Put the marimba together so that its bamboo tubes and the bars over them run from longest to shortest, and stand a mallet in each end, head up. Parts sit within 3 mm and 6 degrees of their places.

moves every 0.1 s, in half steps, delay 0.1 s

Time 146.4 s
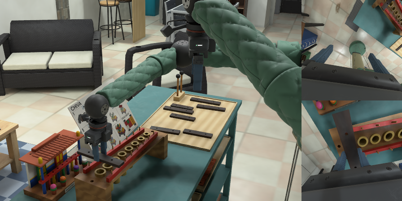C525 R451707562500600500550500587035e537628655 L532600493500600500506500600110e593590394

R501518504
hold
hold
hold
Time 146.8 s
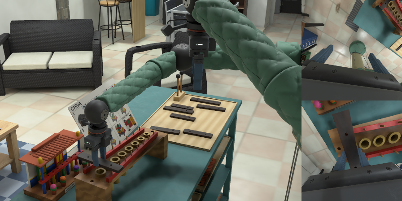C525 R450711562500600500550500587035e537631654 L532599494500600500506500600110e593590394

hold
hold
R503498505
R504498507
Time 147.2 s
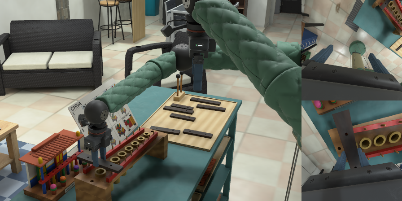C525 R450711562500600500550500587035e537631654 L532600493500600500506500600110e593590394

hold
hold
hold
R504500501
R504506499
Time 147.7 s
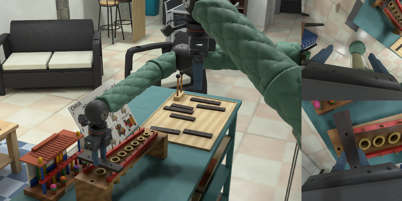C525 R450711563500600500550500587035e537632654 L532599494500600500506500600110e593590394

R502510501
R502508501
R503508503
R502508501
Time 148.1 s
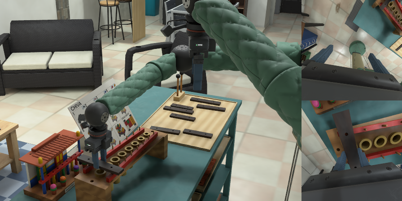C525 R450714562500600500550500587035e537633654 L532600494500600500506500600110e593590394

R502510501e496516474
R504510501e493514471
R503510503
R503510503
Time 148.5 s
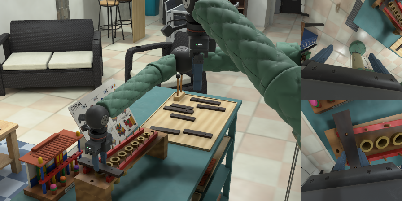C525 R451717562500600500550500587035e537634653 L532600494500600500506500600110e593590394

hold
hold
hold
R502498501500500500510
R502498501500500500506
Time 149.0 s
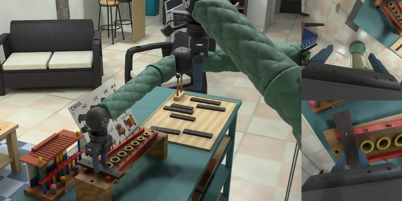C525 R451718563500600500550500587035e537635653 L532600494500600500506500600110e593590394

hold
hold
R503488503
R503474503
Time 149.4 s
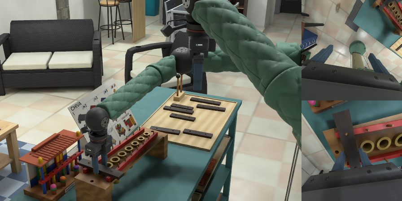C525 R450718562500600500550500587041e537635653 L532600494500600500506500600110e593590394

R506454509
R515436519
R526440543500500500507e505472532
R541464571500498500500e516478562
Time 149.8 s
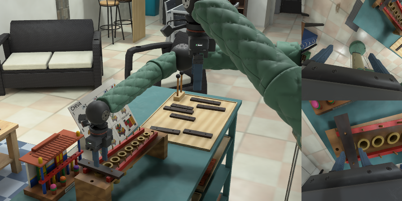C525 R452710564500600500550500587041e538631657 L532600494500600500506500600110e593590394

R552482593
R556492600
R555496596e533502583
R555496596500498498500e534500578
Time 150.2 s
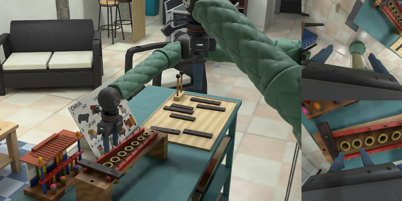C525 R461705582499600500549500587048e544626677 L532599494500600500506500600110e593589394

R555498596e539500579
R555498598
R555498598
R558500600500498500500e550506575
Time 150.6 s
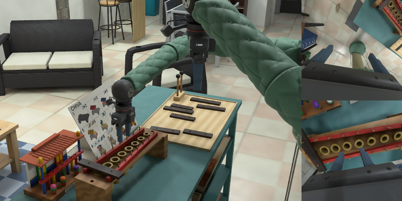C525 R473705602500600500548500588048e554624697 L532599494500600500506500600110e594590394

R557502598e551504570
R555502598e555504569
R555506598e557508567
R555506596500498498500e560506562
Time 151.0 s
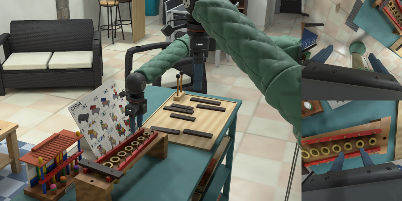C525 R485706623499600500547500588048e568624716 L532599494500600500506500600110e594590394

R555506598e563508561
R555508596e565508559
R555510598e569510558
R555508596502498500500e569508552
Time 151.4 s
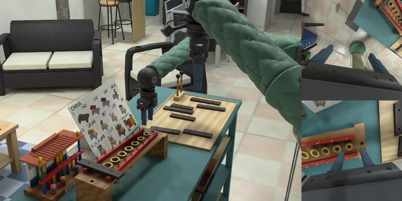C525 R496708644500600500547500588048e585624732 L532600494500600500506500600110e594590394

R555510596e569508548
R555512594e572508545
R554514592e571508541
R555514596500498500500e575506538
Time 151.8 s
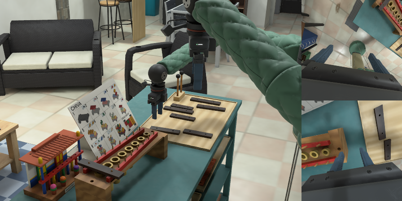C525 R508711665500600500546500589048e603625744 L532599494500600500506500600110e594590394

R555514594e574506534
R554516592
R555518594
R555516594500498500500
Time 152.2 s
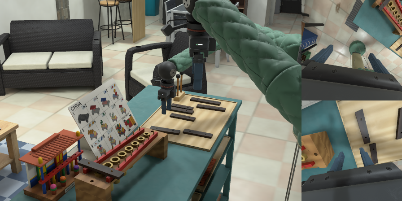C525 R519715686500600500545500589048e622627753 L532599494500600500506500600110e594590394

R554516592
R554516592
R554516590
R554514590502498500500
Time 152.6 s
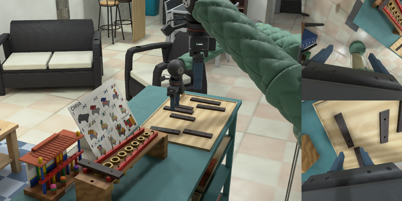C525 R531719707500600500544501590048e642628759 L532599494500600500506500600110e593590394

R554516592
R554516592
R554514590
R557516594500498498500
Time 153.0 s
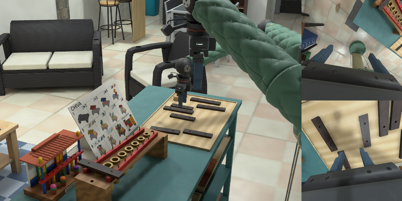C525 R542723727500600500543500590048e658629761 L532599494500600500506500600110e593590394

R554516590
R554514590
R554514592
R555516594
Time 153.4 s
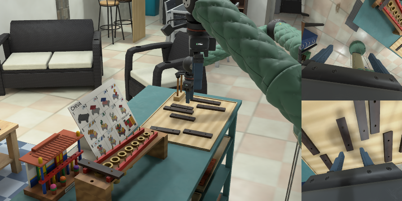C525 R554727747500600500542500591048e672628762 L532599494500600500506500600110e593590394

R554516592500498500500e536506498 Le491498506
R555514594
R558516601
R559518597502498500500
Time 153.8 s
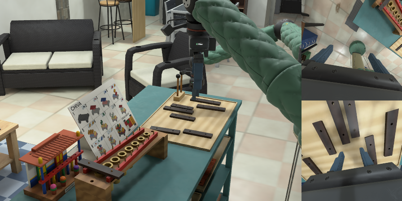C525 R564731767500600499541500591048e682629761 L532599494500600500506500600110e593590394

R554514590
R554516592
R548518583
R543524572500498500500
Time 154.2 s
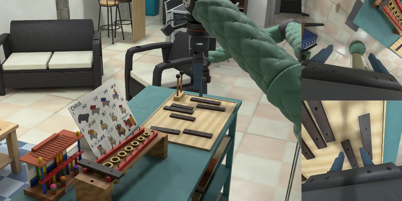C525 R576736788500600500541500591048e689628760 L532599494500600500506500600110e593590394

R530530551
R516532523
R507522504
R503508497
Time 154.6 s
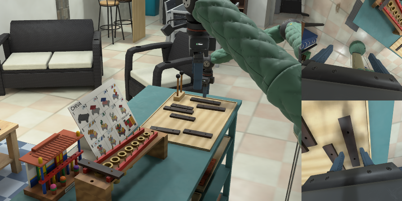C525 R583743800500600499540500592048e688628760 L532599494500600500506500600110e593590394

hold
hold
hold
hold
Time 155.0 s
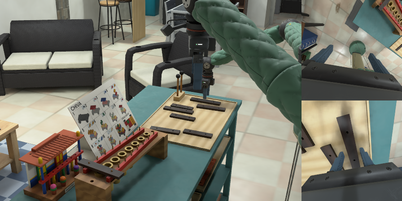C525 R583744800500600500540500592048e687628760 L532599494500600500506500600110e593590394

hold
R499496496
R501494494
hold
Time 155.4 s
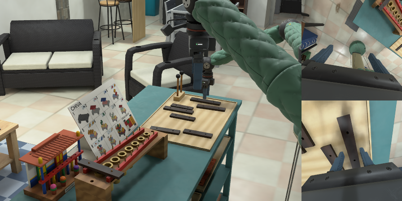C525 R583744800500600500540500592048e687628761 L532599494500600500506500600110e593590394

hold
R501498498
R500506500
R498516500
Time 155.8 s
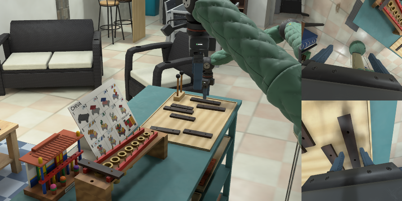C525 R583745799500600500540500592048e687628760 L532599494500600500506500600110e593590394

R498524500
R502526500
R503524497
R503518497
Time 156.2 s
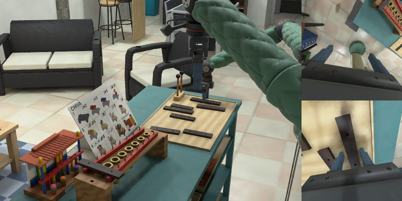C525 R583751800501600500540500592048e684628761 L532599495500600500506500600110e593590394

R501506498
hold
R501496498500500502460
R502496500500500500460
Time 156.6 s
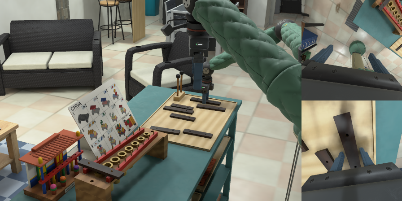C525 R582753800500600500540500592048e682629761 L532599494500600500506500600110e594590394

R502496500500500500460
R500496498500500500464
R501496498
hold
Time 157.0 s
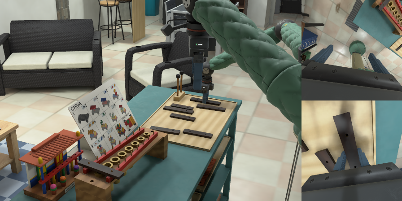C525 R582753800500600500540500592035e682629761 L532599494500600500506500600110e593590394

hold
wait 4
R501480498
R501460494e512504497
R491438479e518502498
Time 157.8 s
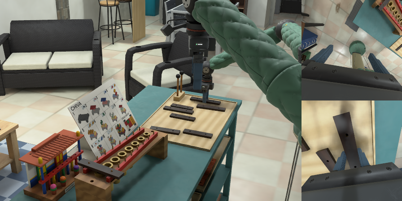C525 R582750800500600500540500592035e683628761 L532599495500600500506500600110e593590394

R481426461500502500500e518504496
R466436434
R453458412
R446472402500502500500
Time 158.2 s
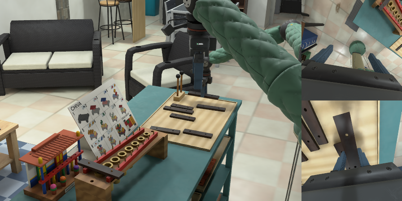C525 R577738789500600500541500591035e688629760 L532599494500600500506500600110e594590394

R446474400
R449474403
R449474403
R448474399500502502500
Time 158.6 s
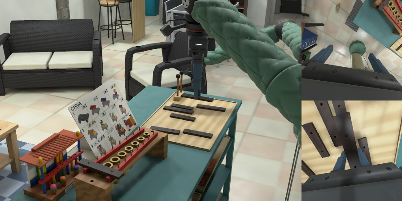C525 R565733768500600500542500591035e683628761 L531599494500600500506500600110e593590394

R448474401
R446472400
R448474401
R448474399500502500500
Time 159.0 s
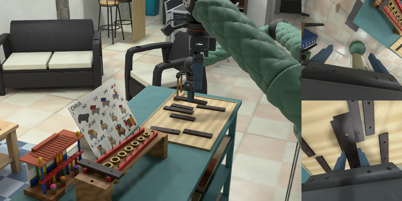C525 R553728747500600500542500591035e673628762 L532599494500600500506500600110e593590394

R446474402
R446474400
R448474399e410498492
R448474401498502500500e409494490
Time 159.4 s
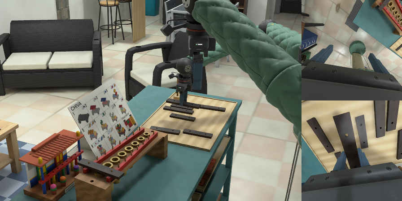C525 R541723725500600501543499590035e658629761 L532599494500600500506500600110e593590394

R446472400e404494485
R448474401e403498481
R448474399500502500500e400494478
R448474401e400492474
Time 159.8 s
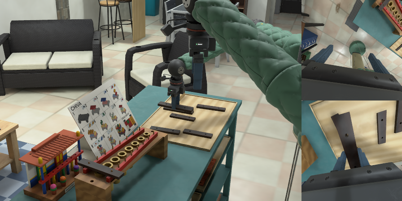C525 R529719704500600500544500590035e641628759 L532599494500600500506500600110e593590394

R446472400
R448474401
R448474401
R448476401500502502500e397494456
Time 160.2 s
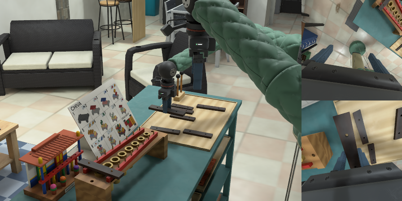C525 R517714683500600500545500589035e621626753 L532599494500600500506500600110e593590394

R448478399e394494449
R448478401e399494445
R448480399498502500500e398500439
R446480400e401500435
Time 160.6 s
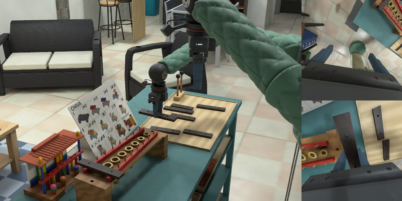C525 R505710661500600500546500589035e602625743 L532599494500600500506500600110e594590394

R448484401e401500428
R446484400e405502426
R446486402500502502500e408504421
R449486403e411502416
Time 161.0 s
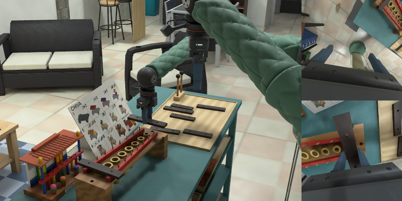C525 R493707639500600500547500588035e583624730 L532600494500600500506500600110e594590394

R449488403e417500415
R448488401
R446490402500502500500
R447492403
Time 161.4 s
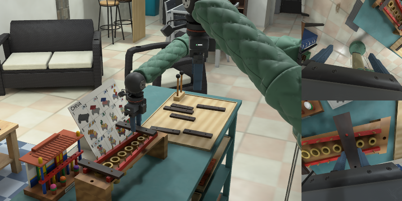C525 R481705618500600500547500588035e566623713 L532599494500600500506500600110e594590394

R449496403e431508399
R449496403499502502500
R447494403
R449496403e443516388
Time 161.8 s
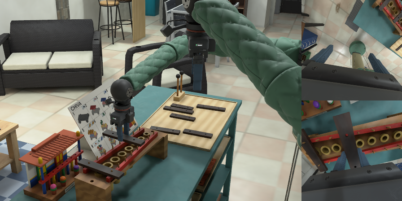C525 R469705596501600500549500587035e552624694 L532600494500600500506500600110e594590394

R449498403e449514385
R454504418500502502500
R464514434
R479524464
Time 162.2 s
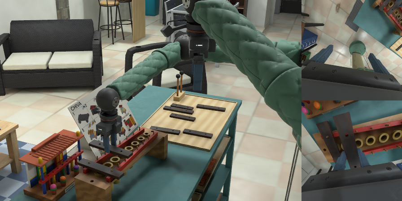C525 R458706576501600501550499587035e542626672 L532600493500600500506500600110e593591394

R495530489
R502518501
hold
R502496501
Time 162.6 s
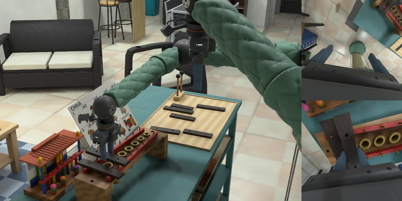C525 R456711573500600500550500587035e540630667 L532599494500600500506500600110e593590394

hold
hold
hold
R503496505
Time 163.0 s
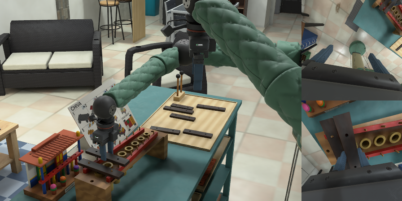C525 R456711573500600500550500587035e540630666 L532600493500600500506500600110e594590394

R504496507
hold
hold
hold
